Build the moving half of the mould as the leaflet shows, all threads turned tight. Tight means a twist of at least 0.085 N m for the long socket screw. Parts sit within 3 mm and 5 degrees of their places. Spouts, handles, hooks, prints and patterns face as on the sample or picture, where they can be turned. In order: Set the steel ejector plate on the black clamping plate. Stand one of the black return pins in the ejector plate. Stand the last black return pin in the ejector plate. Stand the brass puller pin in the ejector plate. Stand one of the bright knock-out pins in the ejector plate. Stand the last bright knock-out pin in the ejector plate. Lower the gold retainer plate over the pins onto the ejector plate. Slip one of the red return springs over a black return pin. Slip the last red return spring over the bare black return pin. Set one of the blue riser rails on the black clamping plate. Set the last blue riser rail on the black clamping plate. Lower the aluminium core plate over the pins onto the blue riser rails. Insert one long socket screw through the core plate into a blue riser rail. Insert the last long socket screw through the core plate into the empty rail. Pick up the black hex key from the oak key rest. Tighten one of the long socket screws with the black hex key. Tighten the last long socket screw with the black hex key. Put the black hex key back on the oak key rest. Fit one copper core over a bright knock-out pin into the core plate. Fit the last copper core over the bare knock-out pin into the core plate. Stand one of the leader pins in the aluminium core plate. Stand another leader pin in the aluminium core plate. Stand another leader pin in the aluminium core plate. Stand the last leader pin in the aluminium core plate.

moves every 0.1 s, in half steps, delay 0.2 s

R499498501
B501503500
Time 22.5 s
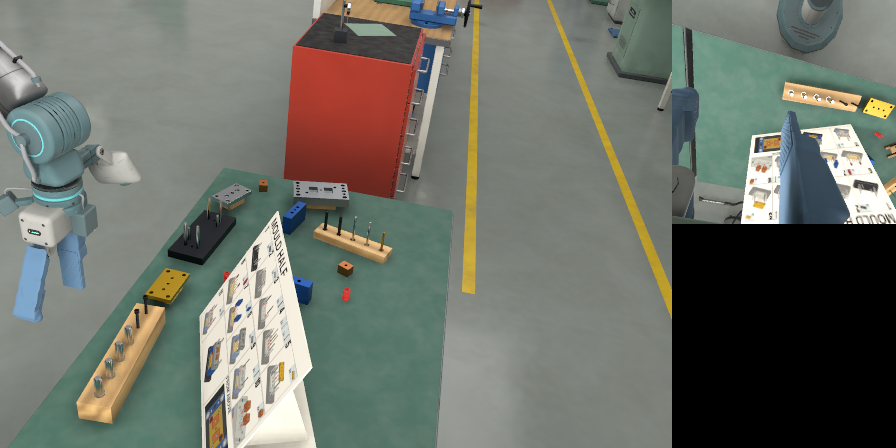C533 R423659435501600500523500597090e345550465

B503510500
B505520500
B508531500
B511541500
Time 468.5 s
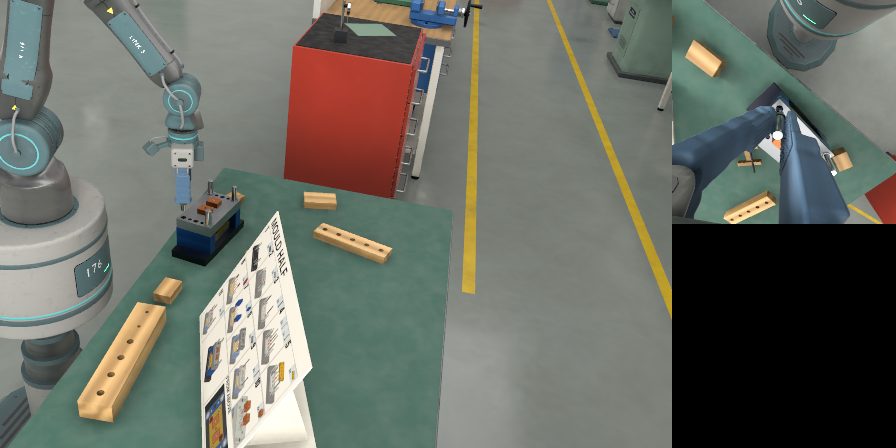C533 R436698569499600500482500598012e372565563

hold
R499498499
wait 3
R499498499
R497502497
R497506497
R497508497
R499506499
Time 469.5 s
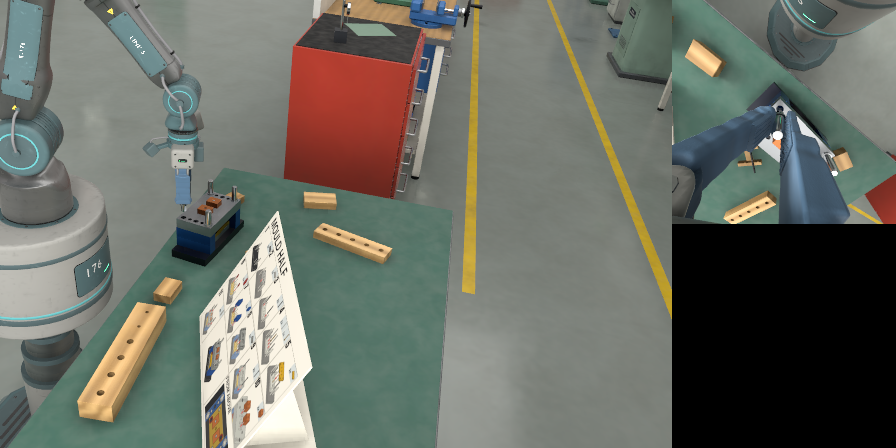C533 R436699568499600500482500598012e373565563

R499506499
R497506500
R497508500
R497508500
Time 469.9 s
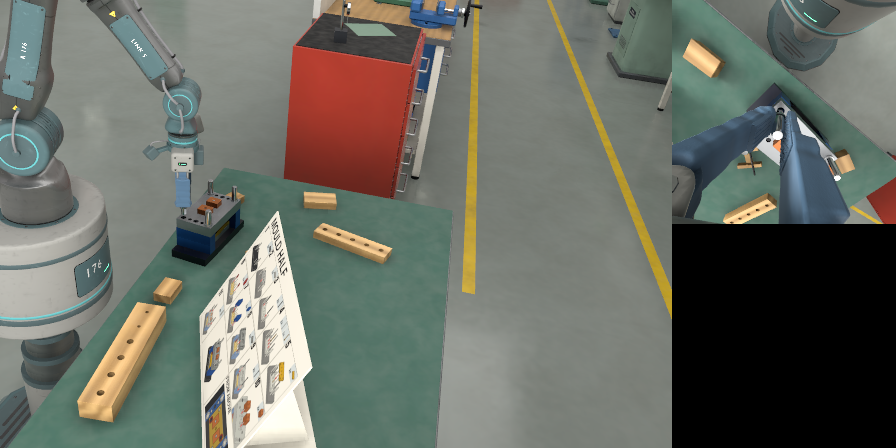C533 R436701568499600500482500598012e375565563

R499510499
R499510499
R499510499
R499498499
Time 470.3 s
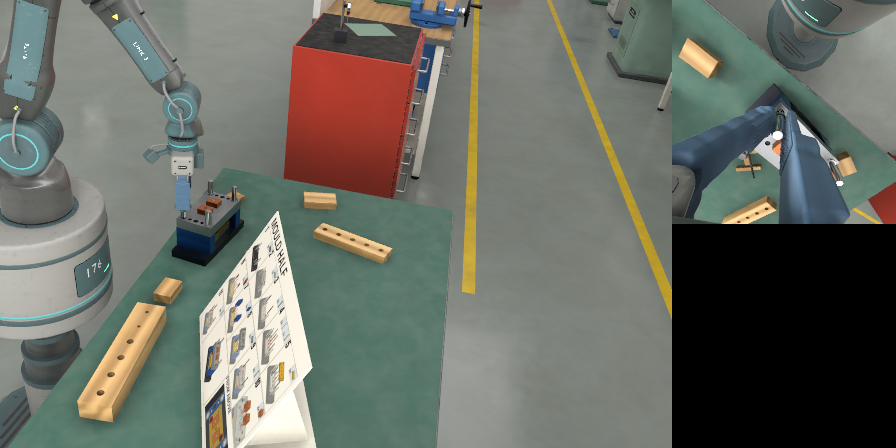C533 R436703568499600500482500598012e377566563

R499496499
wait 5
R499500499
R499504499
R499510499
R499514499
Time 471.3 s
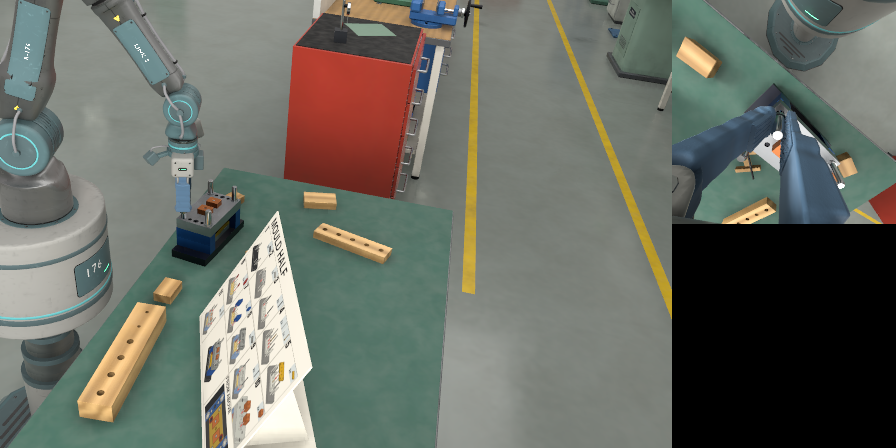C533 R436704568499600500482500598012e378566563

R499520499
R499524499
R499526499
R499528499
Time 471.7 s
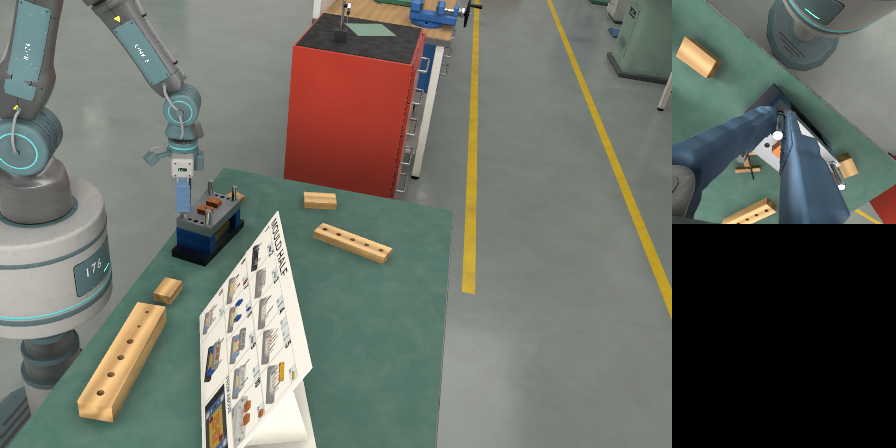C533 R436704568500600500482500598012e379566563

R497530497
R497530497
R499530499
R499530499
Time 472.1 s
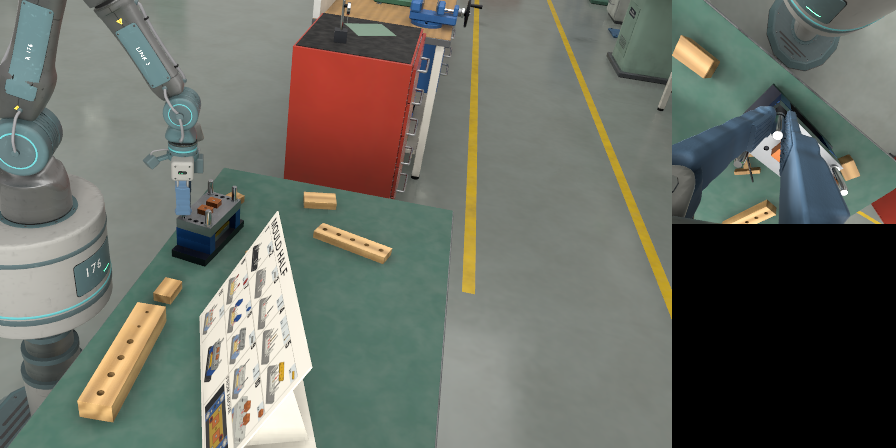C533 R436707568500600500482500598012e381566563

R499528499
R499528499
hold
R501498499500500500500
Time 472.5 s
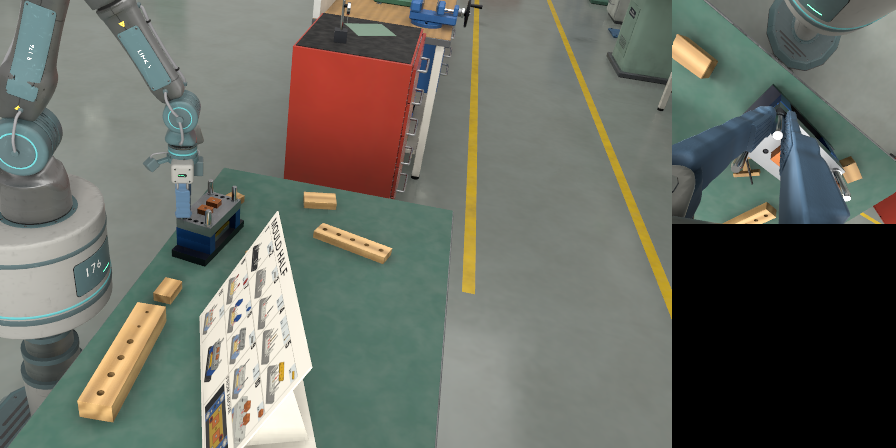C533 R436708568500600500482500598012e382567564

R499498499
hold
R499498499500500500500
hold
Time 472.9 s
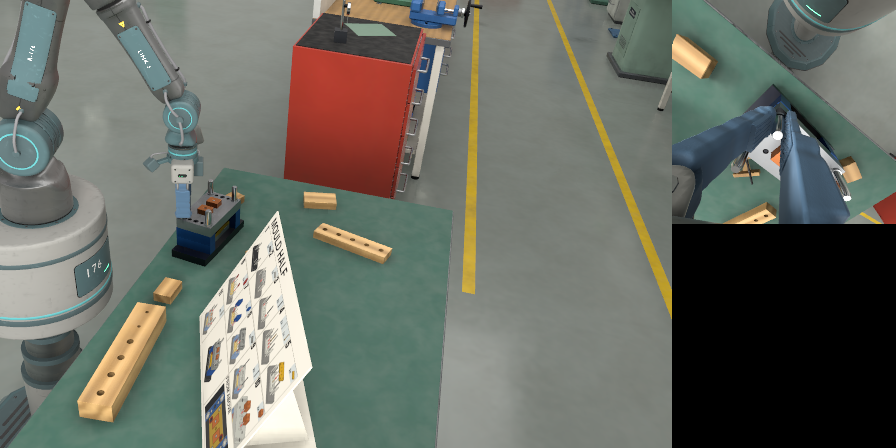C533 R436708568500600500482500598012e381567564

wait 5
R497498500500500500510
R497498500500500500506
hold
hold
hold
hold
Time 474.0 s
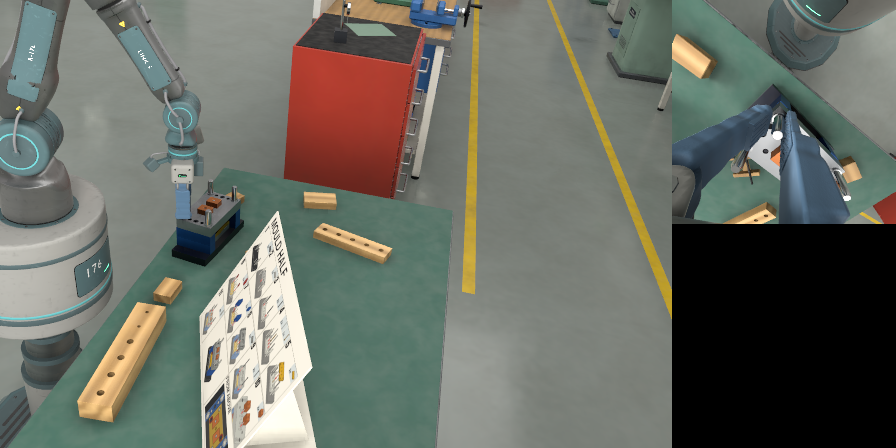C533 R436708568500600500482500598018e381567564

R499484499
R496466499
R494430500
R487404502500500500540
R469392506500500500540
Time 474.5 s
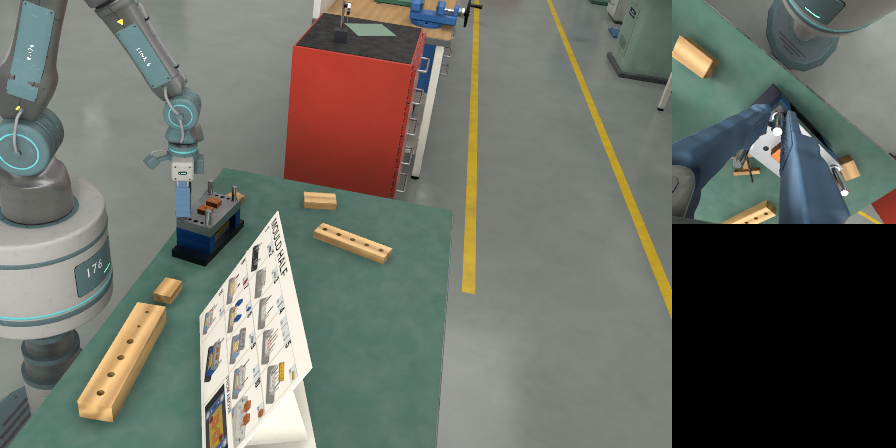C533 R436704568500600500482500598018e374565563

R451404510500500500540
R452428512500500500536
R465456507
R483480503500500503500
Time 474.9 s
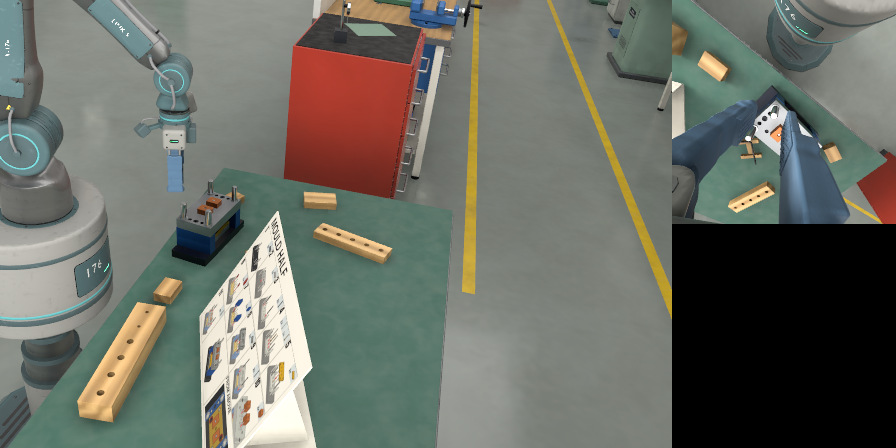C533 R429684570501600500482500598058e352563561

hold
hold
hold
hold
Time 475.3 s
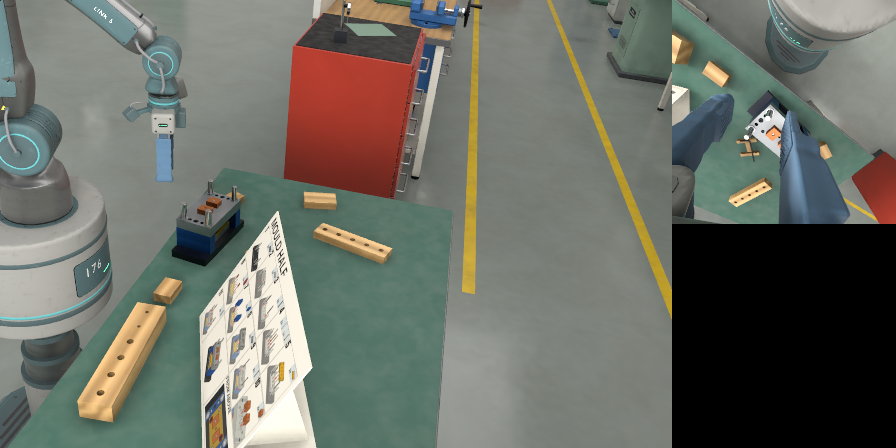C533 R426680570500600500482500598060e349563561

hold
R497498500
hold
hold
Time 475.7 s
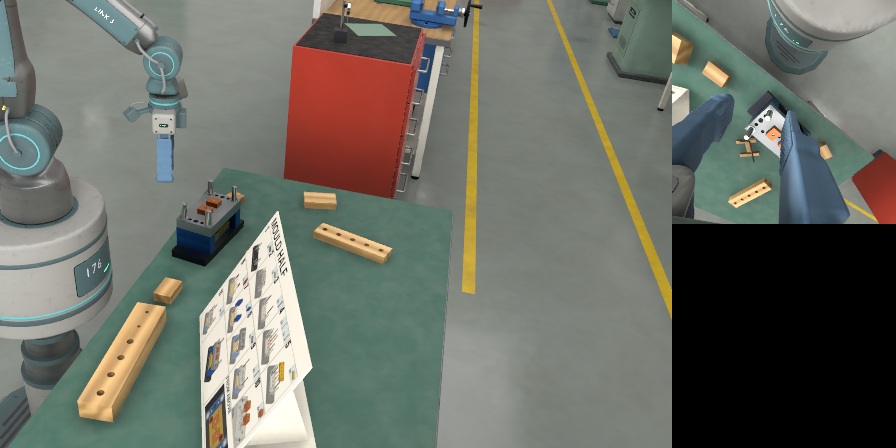C533 R426680570499600500482500598060e349563561

hold
hold
hold
hold
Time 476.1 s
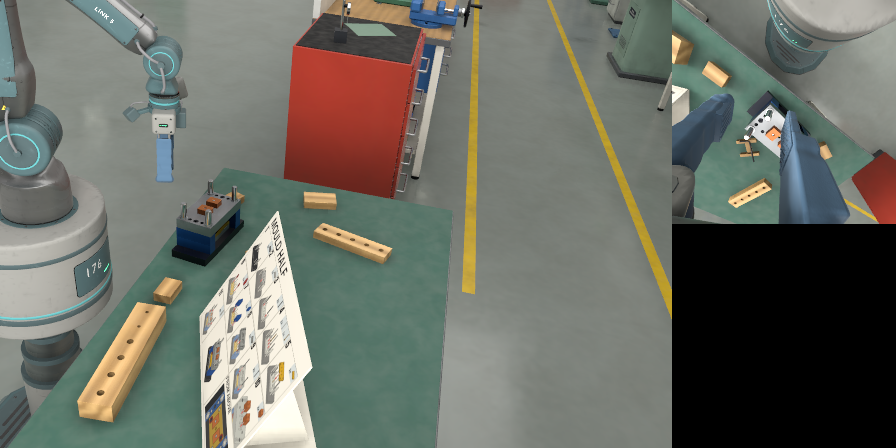C533 R426680570499600500482500598060e349563561

done
